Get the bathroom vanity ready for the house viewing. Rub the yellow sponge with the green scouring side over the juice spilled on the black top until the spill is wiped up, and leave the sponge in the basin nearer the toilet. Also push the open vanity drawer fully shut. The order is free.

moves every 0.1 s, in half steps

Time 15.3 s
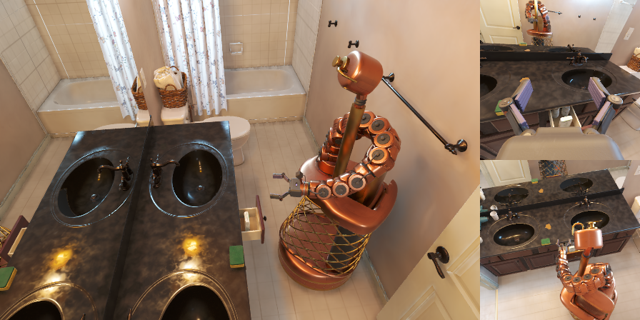C542 R530742472402507520518484597096e640702469

hold
R510486488500496500500
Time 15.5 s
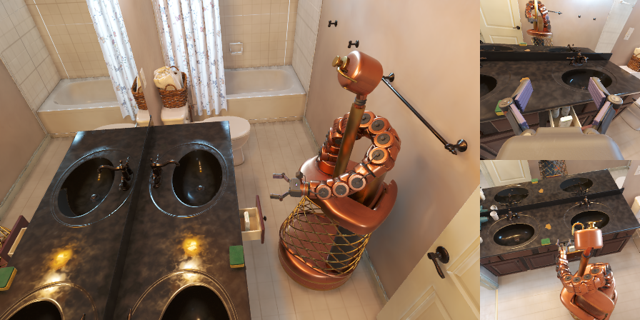C542 R530741471402507520518484597096e640702469

R526468467498490501500
R544446445496484502500
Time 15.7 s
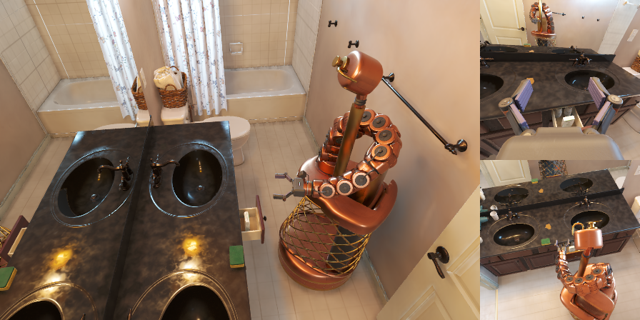C542 R534737467401507515514485598096e642700471

R556430428496480502500
R561420416495476503500
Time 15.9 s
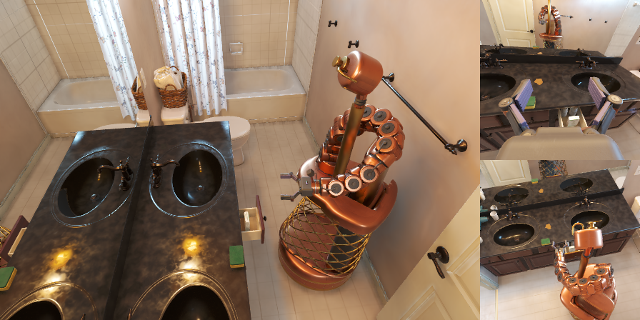C542 R540729459401507507506486599096e646693475

R565416410495474503500
R567416409495474503500
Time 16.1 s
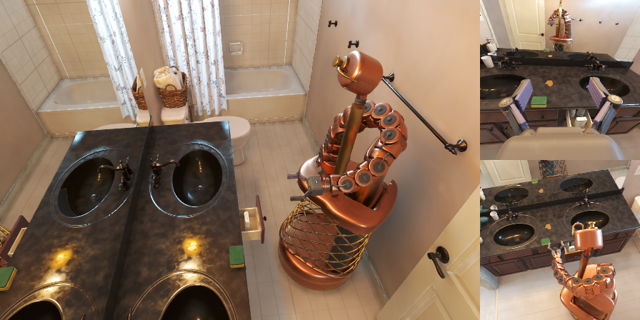C542 R547720449400507498497488599096e650687479

R567414411495474503500
R570410412495472503500
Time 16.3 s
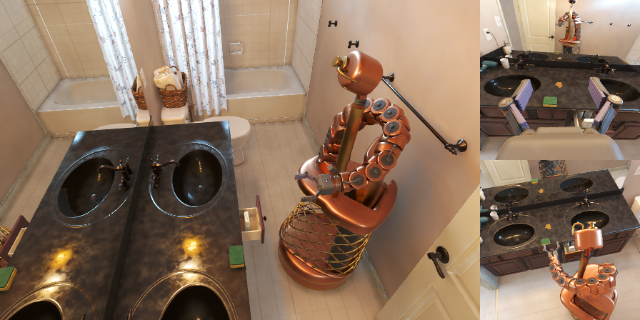C542 R554711440401506489488490599096e653680483

R571406418494472505500
R569404423494472505500
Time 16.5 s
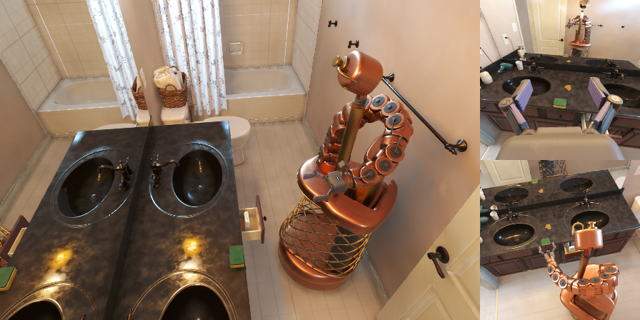C542 R559704433402505482481492598096e655675487

R572400429491472504500
R570396439488474504500
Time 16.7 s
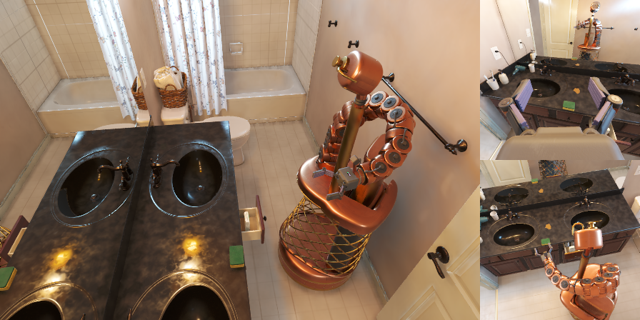C542 R569691424405504470470495595096e657670491

R573390444489474505500
R570386456489476505500e507454541
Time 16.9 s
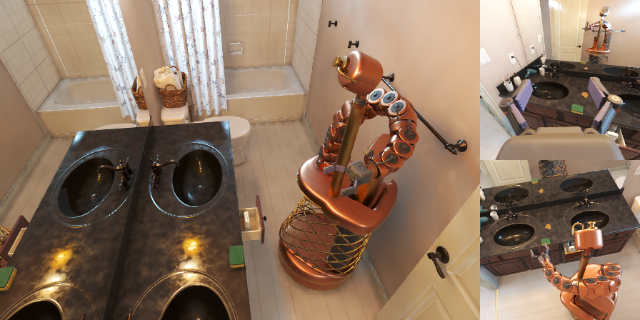C542 R576679419407501462462498593096e658665495

R572380469487476504500e504452545
R569378486484478504500e505456551
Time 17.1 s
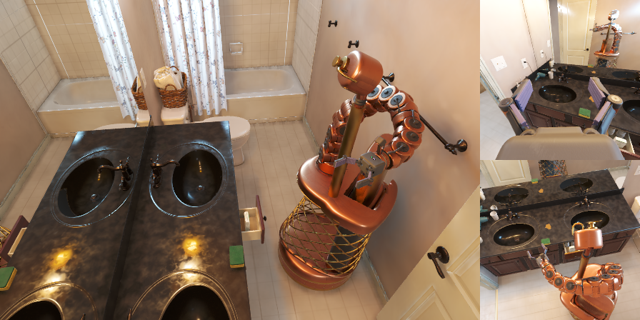C542 R583667416410499456455502590096e658660499

R566376498481480503500e509460554
R563374509481482503500e515468553
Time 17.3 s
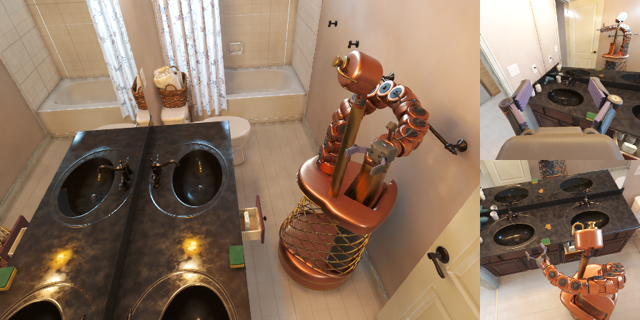C542 R590653417414496450450508586096e659655505

R558374518481482503500e513470554
R554370527480482501500e511472555
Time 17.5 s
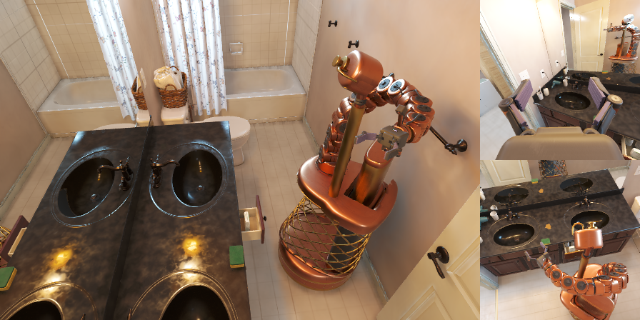C542 R596640419417492445445514582096e660651511

R547372537479484497500
R541374547475484495500
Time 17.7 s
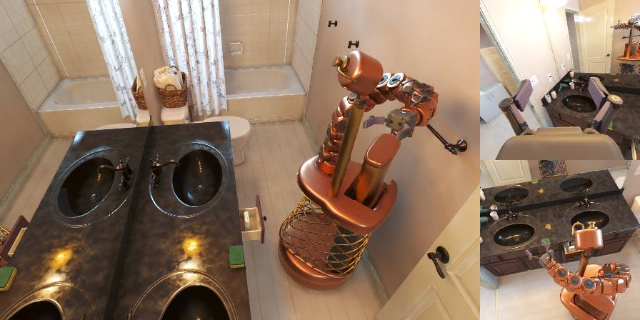C542 R600630422419490442442519579096e660647516

R530378556474484493500
R519380569472484489500e488466566
